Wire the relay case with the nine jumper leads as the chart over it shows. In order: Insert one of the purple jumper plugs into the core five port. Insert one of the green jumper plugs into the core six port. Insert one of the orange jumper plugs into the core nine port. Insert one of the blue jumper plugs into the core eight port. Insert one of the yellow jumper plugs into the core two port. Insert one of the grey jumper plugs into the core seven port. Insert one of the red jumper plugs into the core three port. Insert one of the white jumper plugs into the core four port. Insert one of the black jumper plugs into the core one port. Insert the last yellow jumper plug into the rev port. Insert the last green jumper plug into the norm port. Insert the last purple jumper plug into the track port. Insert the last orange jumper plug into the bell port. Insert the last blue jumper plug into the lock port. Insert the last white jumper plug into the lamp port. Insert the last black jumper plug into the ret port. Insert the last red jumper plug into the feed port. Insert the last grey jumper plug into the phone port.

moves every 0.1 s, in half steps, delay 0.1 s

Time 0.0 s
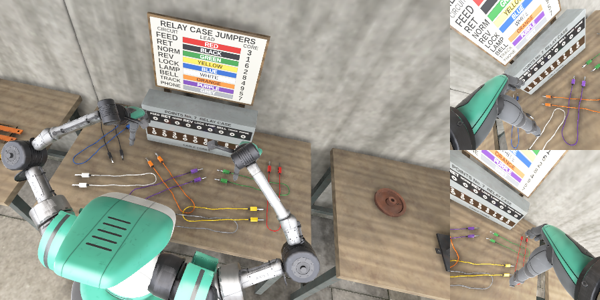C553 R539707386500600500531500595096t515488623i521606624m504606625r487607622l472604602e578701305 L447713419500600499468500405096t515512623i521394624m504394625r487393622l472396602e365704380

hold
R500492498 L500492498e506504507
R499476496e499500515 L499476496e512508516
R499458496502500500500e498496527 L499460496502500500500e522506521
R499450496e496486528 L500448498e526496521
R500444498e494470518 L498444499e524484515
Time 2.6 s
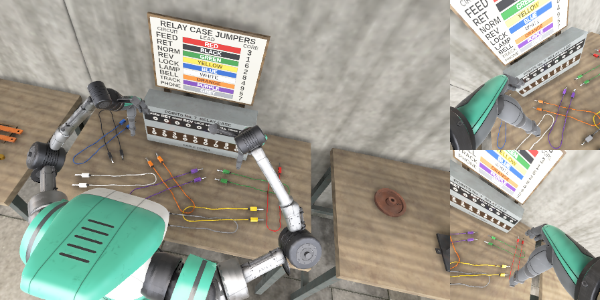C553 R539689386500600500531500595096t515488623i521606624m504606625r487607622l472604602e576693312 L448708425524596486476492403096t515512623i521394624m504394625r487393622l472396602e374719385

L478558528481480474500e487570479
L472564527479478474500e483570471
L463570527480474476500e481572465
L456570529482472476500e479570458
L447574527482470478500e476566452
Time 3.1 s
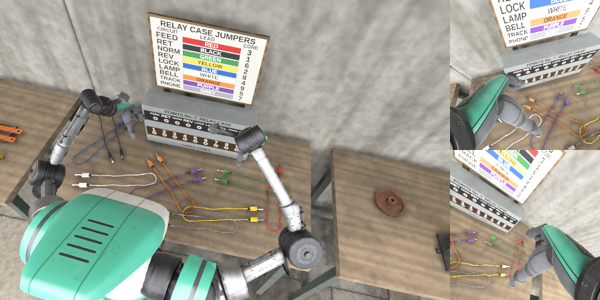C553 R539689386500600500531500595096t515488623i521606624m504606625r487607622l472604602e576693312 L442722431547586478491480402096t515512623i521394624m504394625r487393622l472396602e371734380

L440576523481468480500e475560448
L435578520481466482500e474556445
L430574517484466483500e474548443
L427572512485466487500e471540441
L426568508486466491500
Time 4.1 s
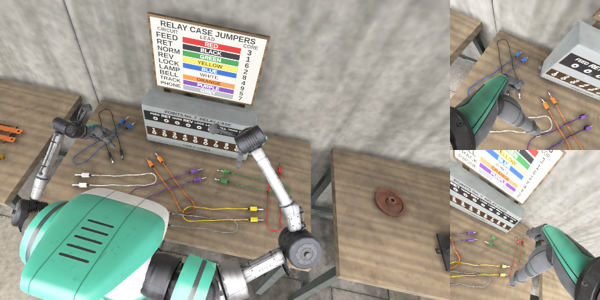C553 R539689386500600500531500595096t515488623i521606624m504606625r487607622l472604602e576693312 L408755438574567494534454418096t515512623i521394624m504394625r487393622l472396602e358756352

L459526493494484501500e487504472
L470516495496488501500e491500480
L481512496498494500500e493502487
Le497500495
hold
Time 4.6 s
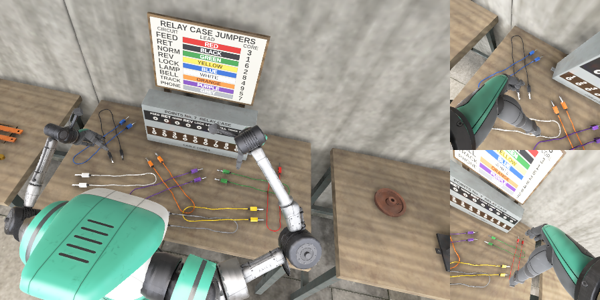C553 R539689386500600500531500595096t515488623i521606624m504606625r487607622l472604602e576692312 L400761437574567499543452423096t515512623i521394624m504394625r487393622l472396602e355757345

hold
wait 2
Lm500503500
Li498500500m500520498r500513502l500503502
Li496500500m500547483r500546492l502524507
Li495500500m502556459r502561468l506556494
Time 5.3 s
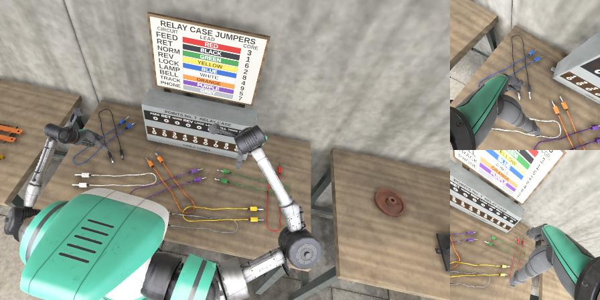C553 R539689386500600500531500595096t515488623i521606624m504606625r487607622l472604602e576693312 L400761437574567499543452423096t515512623i520394624m504407624r487401623l472398603e355757345

Lm502540454r503550450l507561465
Li498500500m502516467r502522454l505538452
Lr501505475
Lm500501496r500500491l500499486
Lr500499497l500500496
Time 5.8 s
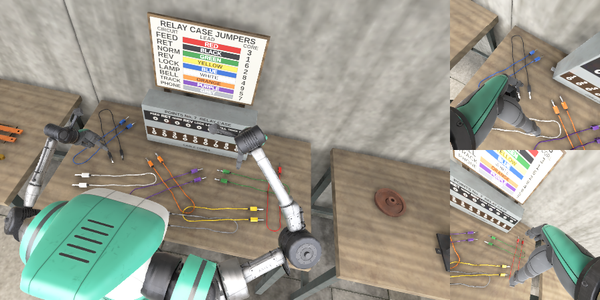C553 R539689386500600500531500595096t515488623i521606624m504606625r487607622l472604602e576693312 L400761437574567499543452423072t515512623i516395624m506456576r490460568l479461562e355757345

R498500500 Lm500500499r500500498l500500498
R492502502501500506500 Lr500500499
R483508504501498512500
R471512507501496522500
R457514508499494531500
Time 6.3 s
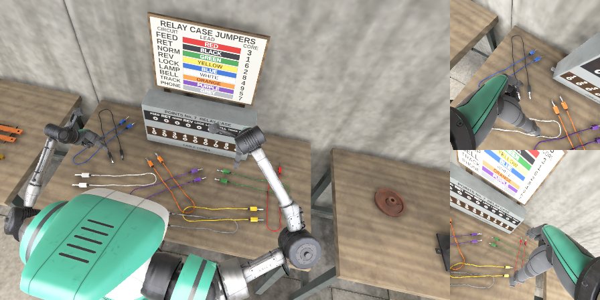C553 R536690387494600500530501595096t515488623i521606624m504606625r487607622l472604602e576693312 L400761437574567499543452423072t515512623i516395624m506456574r490460566l478461560e355757345

R445516509500494541500
R432514508498496552500
R423510506495498563500
R416500500491498572500e506534499
R414488494487500581500e505536497
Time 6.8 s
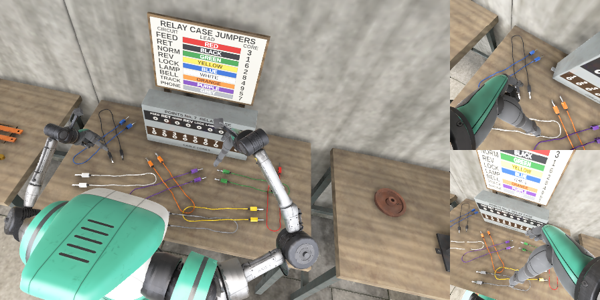C553 R518693389452588497522516596096t515488623i521606624m504606625r487607622l472604602e577700314 L400761437574567499543452423072t515512623i516395624m506456574r490460566l478461560e355757345

R415472490479504592500e506540492
R423452488469506602500
R439434488460508608500
R461420491450508615500
R489408498439508622500
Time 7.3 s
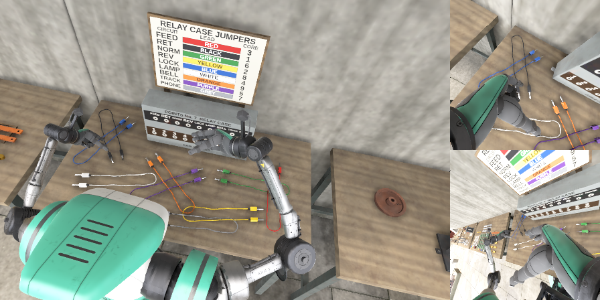C553 R497679385403520487498550587096t515488623i521606624m504606625r487607622l472604602e578710312 L400761437574567499543452423072t515512623i516395624m506456574r490460566l478461560e355756345

R523402509428506627500
R559406525419504631500
R594422541411500633500
R625450556405496636500
R650484568400490639500
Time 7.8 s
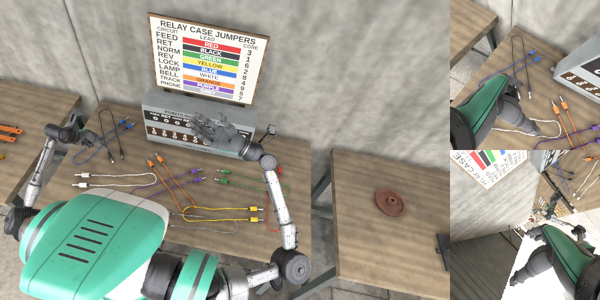C553 R511653392442420516432558544096t515488623i521606624m504606625r487607622l472604602e578724307 L400761437574567499543452423072t515512623i516395624m506456574r490460566l478461560e355757345

R663528578399486644500
R665572579400484646500
R658618573400482646500
R640656561402482647500
R615684542406486648500
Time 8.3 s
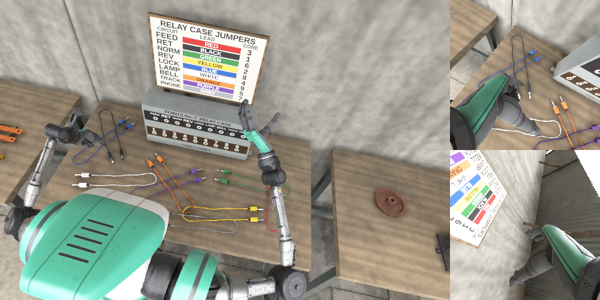C553 R554670414530456585407466516096t515488623i521606624m504606625r487607622l472604602e577736297 L400761437574567499542452423072t515512623i516395624m506456574r490460566l478461560e355757345

R591700519411492649500
R572698493416500646500
R558678469425508640500
R546654452433518630500e487526462
R539632441440526617500e488520466
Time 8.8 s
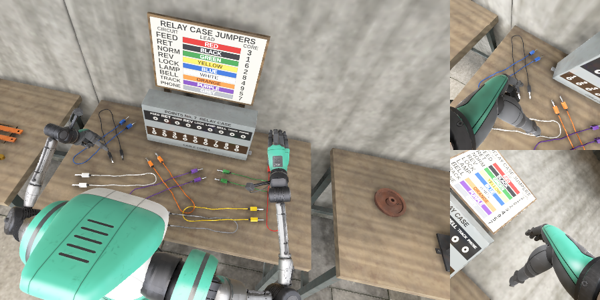C553 R574721414513560579493421561096t515488623i521606624m504606625r487607622l472604602e574744285 L400761437574567499542452423072t515512623i516395624m506456574r490460566l478461560e355757345

R536610436445534606500e489516470
R535590434453538594500
R531574433457540585500
R527564432461542575500
R523556433463542567500
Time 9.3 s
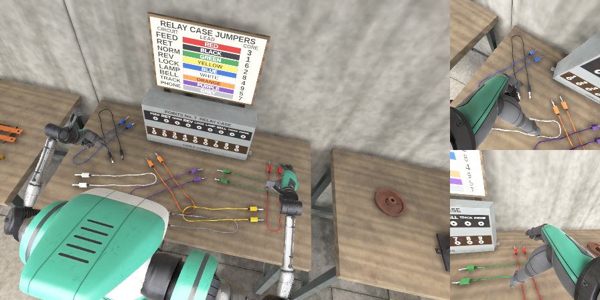C553 R580747397467580551563479575096t515488623i521606624m504606625r487607622l472604602e571749277 L400761437574567499543452423072t515512623i516395624m506456574r490460566l478461560e355756345

R517548436467538559500
R514540441471536550500
R512534448473532543500
R509528453476528537500
R507522459480524529500
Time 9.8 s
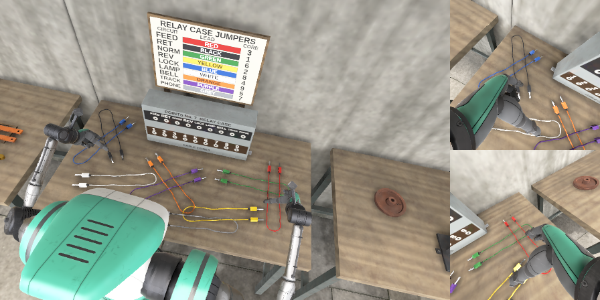C553 R583758381446571545581531550096t515488623i521606624m504606625r487607622l472604602e569751272 L400761437574567499543452423072t515512623i516395624m506456574r490460566l478461560e355757345

R505516468482518521500
R503510479487512515500
R503504487494508508500
R501502494497504503500
hold
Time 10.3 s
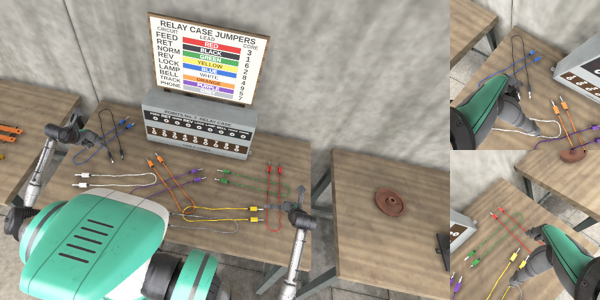C553 R584761375441567545581548535096t515488623i521606624m504606625r487607622l472604602e568752270 L400761437574567499543452423072t515512623i516395624m506456574r490460566l478461560e355757345

R500500500
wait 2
Ri499500500m500496500
Ri498500500m500476497r500484501l500495502
Ri496500500m501449480r500456492l502471507
Ri495500500m502445456r502438465l506442491
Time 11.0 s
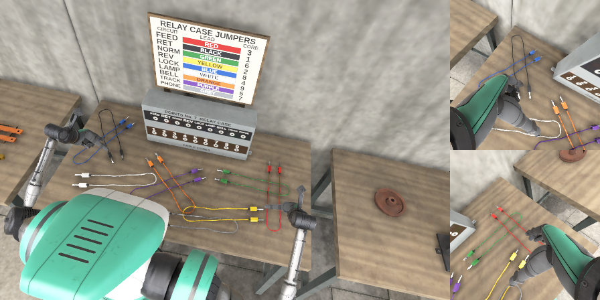C553 R584761375441567544581548535095t515488623i520606624m504591624r487597623l472601604e568751270 L400761437574567499543452423072t515512623i516395624m506456574r490460566l478461560e355757345

Rm502465456r503452448l507441464
Rm501487473r503478457l505466455
Rl501493468
Rm500499495l500501486
Rr500500496l500500494 E500499
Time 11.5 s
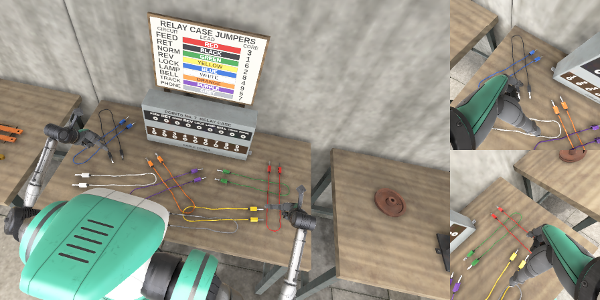C553 R584761375441567544581548535071t515488623i515604624m506544578r491540570l478539564e568751270 L400761437574567499543452423072t515512623i516395624m506456574r490460566l478461560e355757345

E496486
E489463
E483439
E481433
E486449
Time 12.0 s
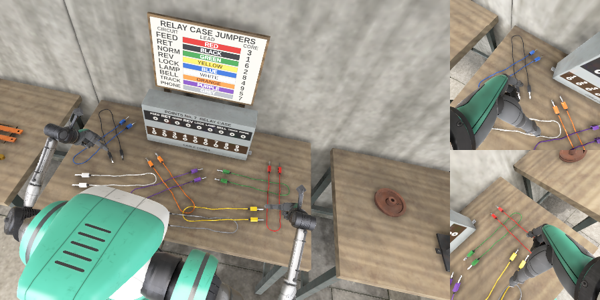C553 R584761375441567544581548535071t515488623i515604624m506544575r491540567l478539560e568751270 L400761437574567499543452423072t515512623i516395624m506456574r490460566l478461560e355757345

hold
hold
hold
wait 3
E500501
E500516
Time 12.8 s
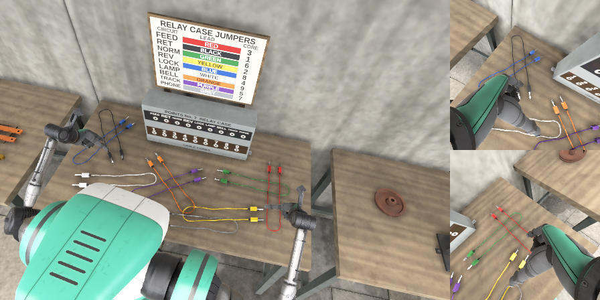C553 R584761375441567544581548535071t515488623i515604624m506544575r491540567l478539560e568751270 L400761437574567499543452423072t515512623i516395624m506456574r490460566l478461560e355757345

E500542
E500569
E500578
E500564
hold
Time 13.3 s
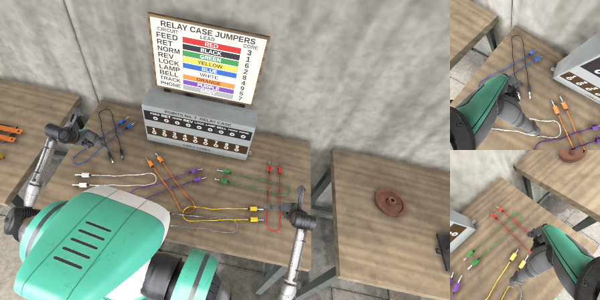C553 R584761375441567544581548535071t515488623i515604624m506544575r491540567l478539560e568751270 L400761437574567499543452423072t515512623i516395624m506456574r490460566l478461560e355757345

hold
hold
hold
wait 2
L504500501501498502500
L530498501503498503500t500494501i500505501
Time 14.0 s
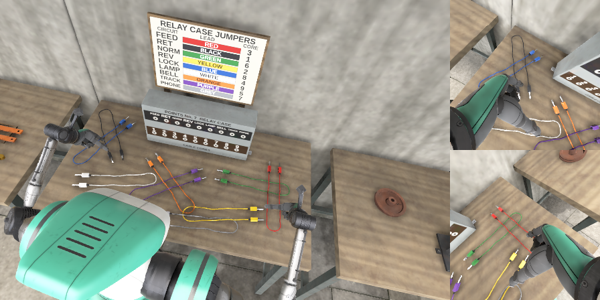C553 R584761375441567544581548535071t515488623i515604624m506544575r491540567l478539560e568751270 L400761437574567499543452423072t515512623i516395624m506456574r490460566l478461560e355757345

L561496501508496504500t500489501i500511501
L589496502509494508500t500489501i500511501
L604496502511494509500t500487500i500512500
L611494504511494509500t500487500i500513500
L613496503511494509500t500487500i500513500
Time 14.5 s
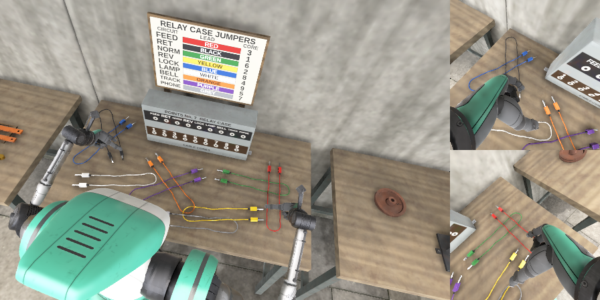C553 R584761375441568544581548535071t515488623i515604624m506544575r491540567l478539560e568751270 L416760438570571506548459422053t515500624i516407625m506456574r490460566l478461560e358757349

L610498502511494509500t500492500i500508500
L611502499513496508500t501484499i501515499m500500499r500500499l501500499
L611506497513498508500t499500500i500502500m501500500r500499500l501500500
L610512495513500508500t499498500i499502500m501500500r500499500
L607520492513502508500t501486497i501514497m500500499r500500499l500500499
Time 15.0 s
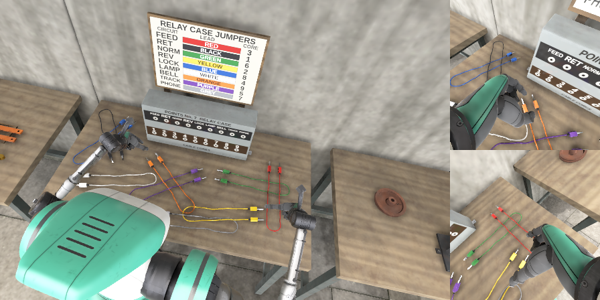C553 R584761375441568544581548535071t515488623i515604624m506544575r491540567l478539560e568751270 L444761438564575516553471420025t516481624i516426625m506456574r490460566l479461559e371760361

L606528490513506508500t500499500i499500500m499500500r500501500l500499500
L605534486515508508500l500500501
L602540483515508508500m500500501r500500501l500500501
L599546482515510506500e551516502
L595548481515512506500t500501500e549514501
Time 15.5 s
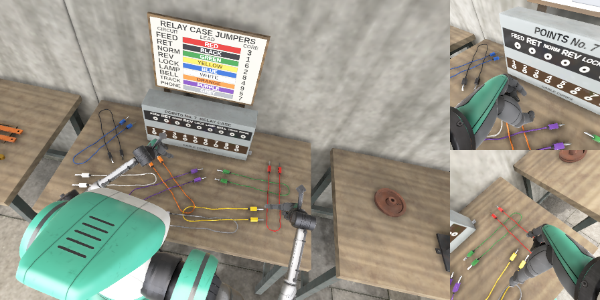C553 R584761375441568544581548535071t515488623i515604624m506544575r491540567l478539560e568751270 L472769435559578522551485415026t515482624i515425625m506457574r490460566l479461560e388764365

L591552483516512505500e547514497
L587554482514512504500e546514491
L569558486511510503500e536512488
L547558489509506501500e523510488
L522546495
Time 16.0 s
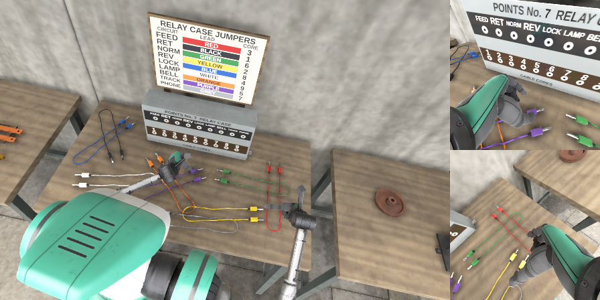C553 R584761375441567544581548535071t515488623i515604624m506544575r491540567l478539560e568751270 L495784430558577526542499409028t515483624i515424625m506456574r490460566l479461560e401768364

L506530498
L498514501
L498506501
hold
L500500500
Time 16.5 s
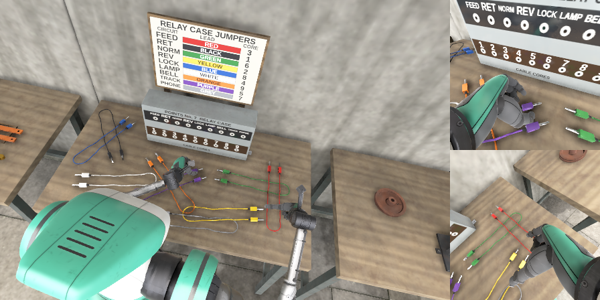C553 R584761375441567544581548535071t515488623i515604624m506544575r491540567l478539560e568751270 L497789430558577527541500409028t515483624i515424625m506456574r490460566l479461560e401769363

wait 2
L497520505500504500500t500494500i500505500
L495542510t500489500i500511500
L495550510500504500500t500488500i500511500
L497540505t500489500i501511500
L498524501t500495500i500505500
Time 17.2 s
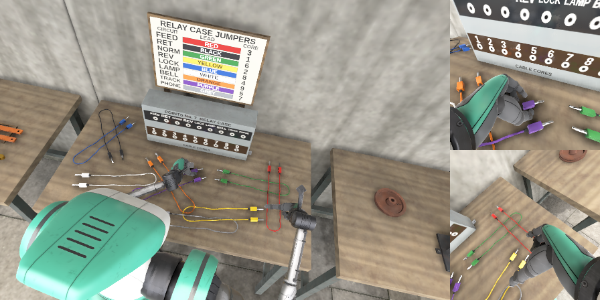C553 R584761375441567544581548535071t515488623i515604624m506544575r491540567l478539560e568752270 L497796431559577525539500408014t515474624i515433625m506457574r490460566l479461560e400770361

Lt501496499i501506499m500500499r500500499l500500499
L500500500t500501500i500501500m499500500r500499500
Lt500497500i500503500m499500500r500499500
Li500498501
Lt500498500i499500500
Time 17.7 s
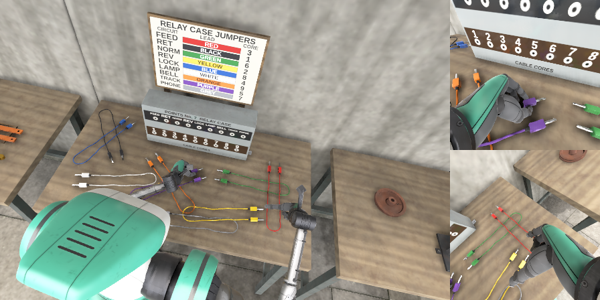C553 R584761375441567544581548535071t515488623i515604624m506544575r491540567l478539560e568751270 L496799432559577525539500408006t515468624i516439625m506457574r490459566l478461559e400770361

Lt500494498i501508497m501500499r500501499
Lt501487495i502516494m501500497r500500497l501500497
Lt502482493i503519493
Li503517494m500500497r500500497
Lm500500497r500500497l501499498
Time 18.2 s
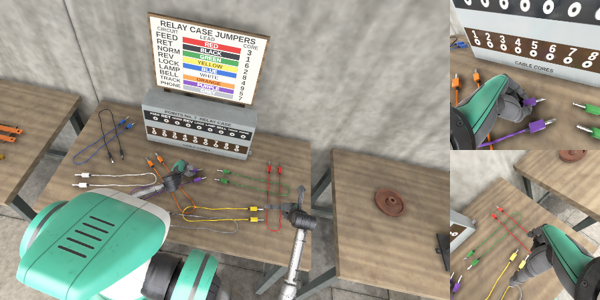C553 R584761375441567544581548535071t515488623i515604624m506544575r491540567l478539560e568751270 L496799432559577525539500408002t515466624i516441625m507456572r490459564l479461557e400770361

Lm500500497l501499498
L500494500m500500497r500500497l500499498
L499470498498498501500m500500497r500500497l500500498
L498440494496496499500e501490515
L496424480487490494500m500500497r500499497l500499498e507490515
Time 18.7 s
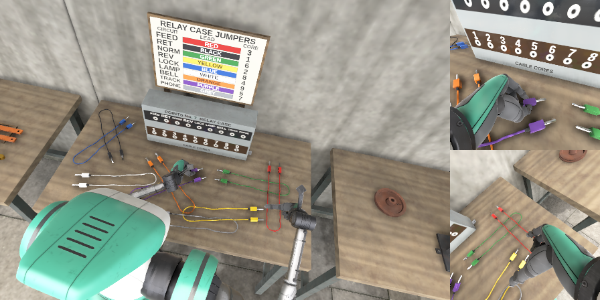C553 R584761375441567544581548535071t515488623i515604624m506544575r491540567l478539560e568752270 L496797432559577525540500408002t515465623i516441625m507456568r490459560l479460554e401770361

L492422469480482490500
L491426461475478487500m500500497l500499498
L489432459472476486500m500499498r499499499l500499499
L488436458472474484500
L489438459471474482500e526494508
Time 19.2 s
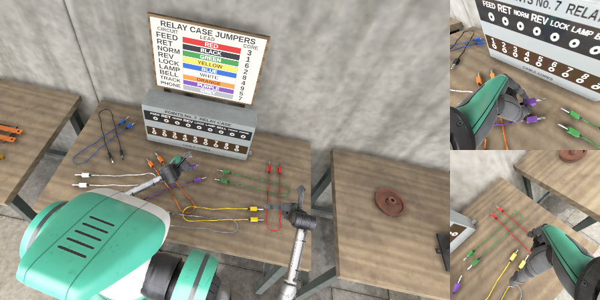C553 R584761375441567544581548535071t515488623i515604624m506544575r491540567l478539560e568751270 L495778424562575521552481417002t515465623i516441625m507456564r490458557l478459551e405769362

L488438464473474482500e514482525
L487440468475474481500e507474534
L485440473477472480500e502472533
L485442480476472478500e506478525
L484450490477474476500e505480522
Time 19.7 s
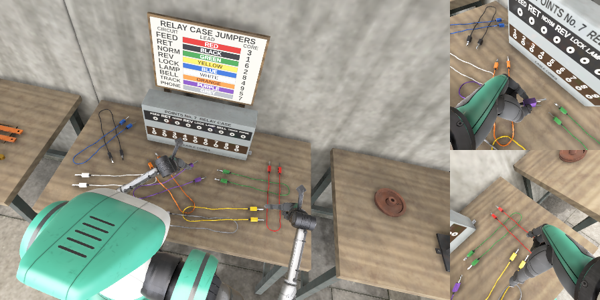C553 R584761375441567544581548535071t515488623i515604624m506544575r491540567l478539560e568752270 L492762415569569520564455438002t515465623i516441625m507455563r490458557l478458551e408765367

L485462501477474476500e504488513
L488480515479474475500e501496504
L494502525481474475500e492500501
L498522532483474474500e489508491
L500534538485474473500
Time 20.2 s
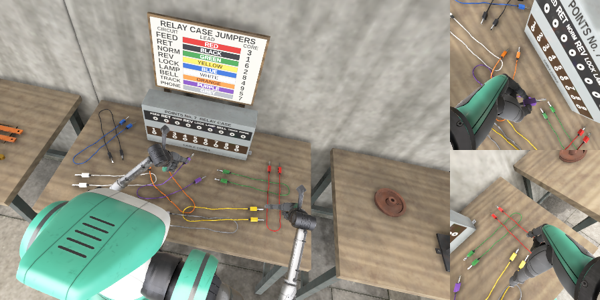C553 R584761375441567544581548535071t515488623i515604624m506544575r491540567l478539560e568752270 L489755417578558525563431464002t515465623i516441625m507455563r490458557l478458551e408763370

L502544544487474473500
L504552545487474473500
L505558547488474470500
L506560549490474470500
L506562551491474472500e503520472
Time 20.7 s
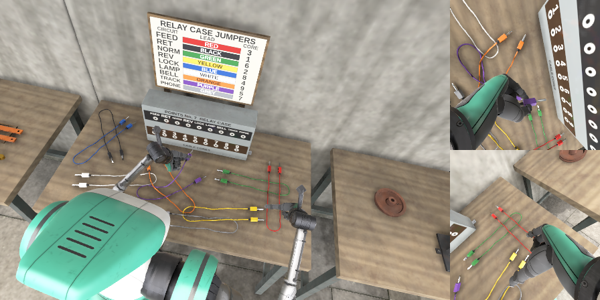C553 R584761375441567544581548535071t515488623i515604624m506544575r491540567l478539560e568751270 L490766428583542537549414487002t515465623i516441625m507455563r490458557l478458551e408769363

L509562554494474475500t504484494r500499499e508514479
L510560556496480480500e511508488
L509552554498488486500e514500498
L507536542e511496507
L505522528
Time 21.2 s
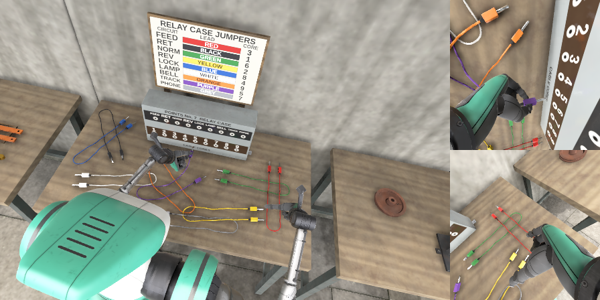C553 R584761375441567544581548535071t515488623i515604624m506544575r491540567l478539560e568752270 L492780443582528551532405501002t516465623i516441625m507455563r490457556l478458551e410771359

L502510514
hold
L501498502t501484494
hold
hold
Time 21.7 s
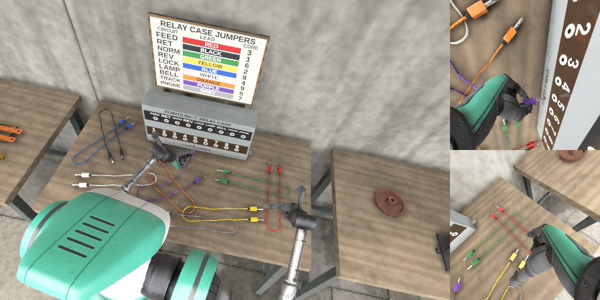C553 R584761375441567544581548535071t515488623i515604624m506544575r491540567l478539560e568752270 L493783447581527551532405501002t516465623i516441625m507455563r490457556l478458551e412771360

hold
L501498508504502499500
L501496515506504498500
L501498516506504498500
L501498510506502498500
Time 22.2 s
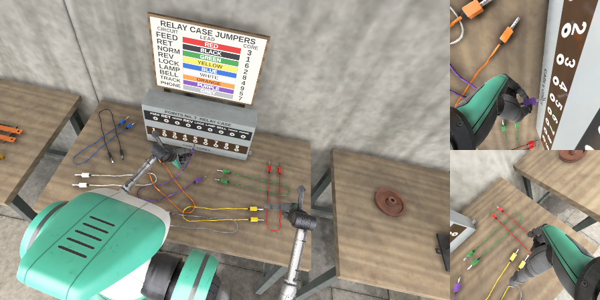C553 R584761375441567544581548535071t515488623i515604624m506544575r491540567l478539560e568752270 L493783448582526551531405498002t516465623i516441625m507455563r490457556l478458551e412770360

L500498506
hold
L500500500
hold
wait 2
L500500506496500501500
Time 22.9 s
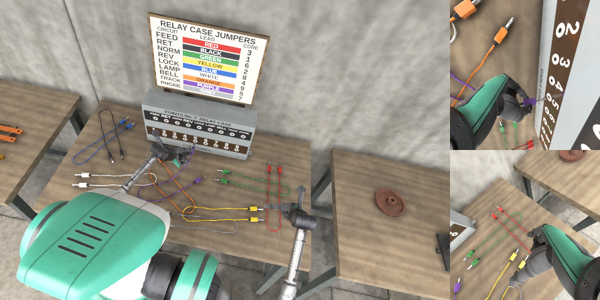C553 R584761375441567544581548535071t515488623i515604624m506544575r491540567l478539560e568752270 L493783450583524551530405495002t516465623i516441625m507455563r490457556l478458551e412770361

L502500514494502502500
L504498524494502502500
L504498526
L505498528
L504498526
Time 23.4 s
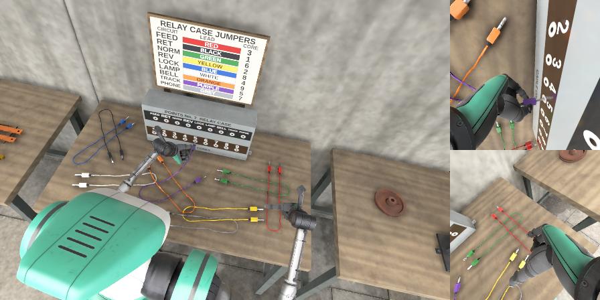C553 R584761375441567544581548535071t515488623i515604624m506544575r491540567l478539560e568752270 L494783455583527549532405498002t515465623i516441625m507455563r490457556l478458551e415766365

Li503518493
L502496512
hold
hold
hold
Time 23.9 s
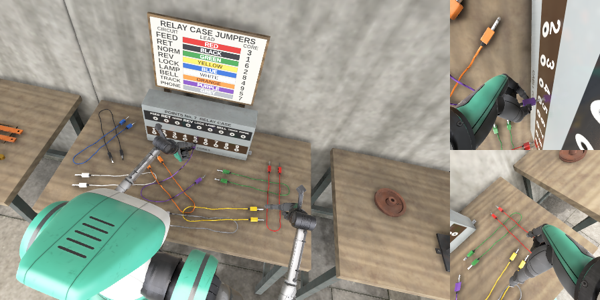C553 R584761375441567544581548535071t515488623i515604624m506544575r491540567l478539560e568752270 L495783457583527549532405499002t514465623i516440625m507455563r490457556l478458551e416765366

L502498506t502488496i502514495
Lt501496499i501505499
Lt500501500i500499500
L499498498t500501500i500499500
L494498475t501502500i500499500
L486494452t501503500i500499500
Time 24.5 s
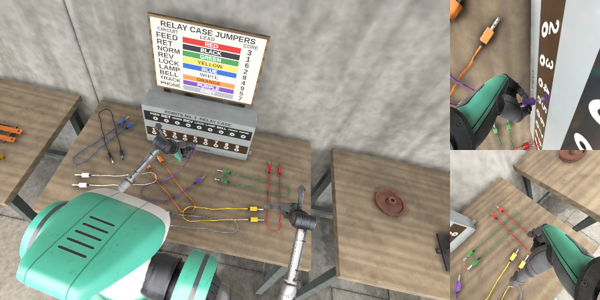C553 R584761375441567544581548535071t515488623i515604624m506544575r491540567l478539560e568752270 L494783457583527549532405498005t514466623i516438626m507455563r490457556l478458551e416765366

L491484459i500498500e479516482
L499476484t500502500m500500501r500500501l500500501
L506482506t500502501i500498500m500502504r500500503l501502503
L509492514t500502501m500503505r500501503l501503504
L507494521m500501507r500502506l501502505
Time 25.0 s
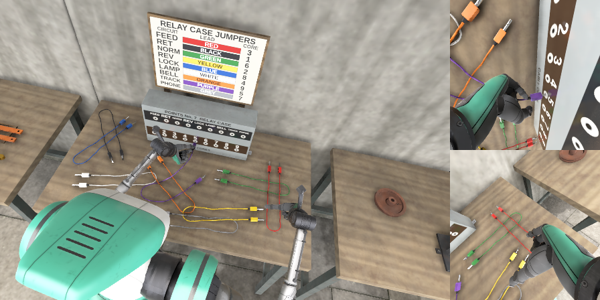C553 R584761375441567544581548535071t515488623i515604624m506544575r491540567l478539560e568751270 L494779451583527549532405498009t515470624i516435626m507456566r490457558l478459553e413768364

L508494525t500501500i499500500
L509490528r500502503l500500503
L509492535r500500502
L510496537i501504499r500500501
Li501506499
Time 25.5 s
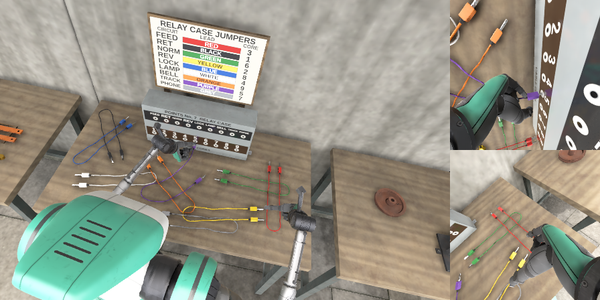C553 R584760373441567545581547535071t515488623i515604624m506544575r491540567l478539560e568752270 L494778453583529548532405500013t515471624i514430626m507457571r490460564l478461558e415765366

Li501508499
Li501509499
Li502510499
Li502511499
L509496533i502512498
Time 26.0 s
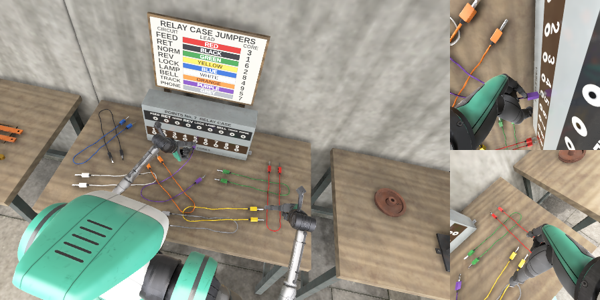C553 R584760374441567545581547535071t515488623i515604624m506544575r491540567l478539560e568752270 L494778453583530547533406502013t515471624i514430625m507457571r490460564l478461558e416764367

L509492533i502512498
L508492531i502513498
Li502513498
Li502513498
Li502514497
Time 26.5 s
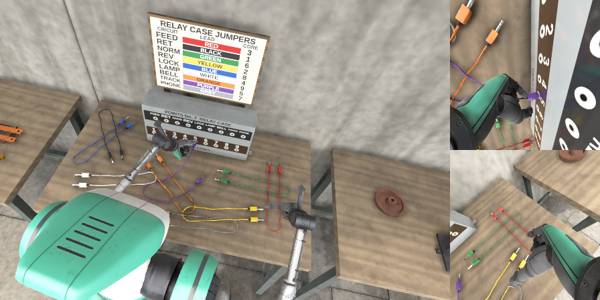C553 R584761375441567544581548535071t515488623i515604624m506544575r491540567l478539560e568752270 L494778456583529548533405501012t515471624i514432626m507457571r490460564l478461558e416764368

R499502504500498500500t500503501i500497501 L506494511t500504500i502511497m499500501
R487506504500490500500t500508501i500492501 L494498496502500499500t500509500i502505498m499500502r500500501l500500501
R471510507499480498500t500511501i500488501 L480494479500500500500t500511500i502501498r500500502
R454518519502472493500t500512501i500490500 L465470463i502499499m500500502
R444522533505466490500t500512500 L451444455501502502500i500492500l501500501e459512490
